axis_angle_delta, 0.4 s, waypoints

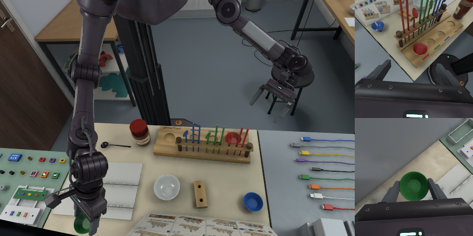R 267 -691 189, -5 -50 -86, -99 11 -1, 66. L 542 -8 157, -24 -66 -71, -94 34 0, 110. Base. Camera 623 -640 831, -41 49 -77, 82 57 -9

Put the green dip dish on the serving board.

right position: 1.8 7.0 9.8; rotation: -0.01 0.02 1.00 9.9; gripper: 6.2
left position: 0.0 0.0 0.0
base: 0.0 0.0 0.0
